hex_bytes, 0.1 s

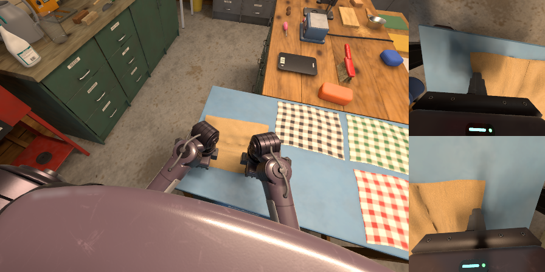R 170 624 221, 0 100 0, -21 0 -98, 0. L 3 624 254, 0 100 0, 21 0 98, 0. Base. Camera 1518, 0 86 52, 100 0 0

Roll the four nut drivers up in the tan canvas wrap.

800800800800800800FFF800800800800800800FFF800800800
